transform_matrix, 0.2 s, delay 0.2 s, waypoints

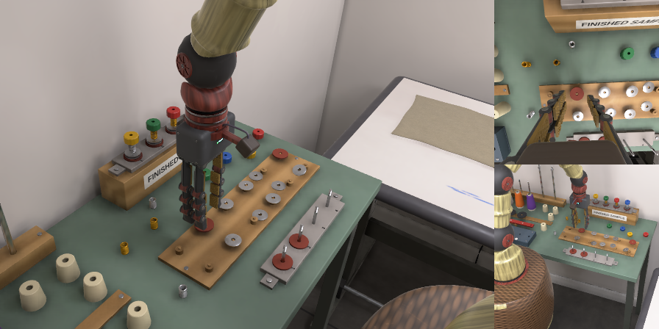R 517 -129 67, -1 0 -100, 3 -100 0, 46. Camera 147 349 623, 42 -68 -60, -82 -57 7
matrix: 1.000 0.026 -0.010 0.517 0.026 -1.000 -0.003 -0.129 -0.010 0.003 -1.000 0.067; gripper: 0.046

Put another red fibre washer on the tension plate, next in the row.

matrix: 1.000 0.025 0.002 0.519 0.025 -1.000 0.000 -0.129 0.002 0.000 -1.000 0.066
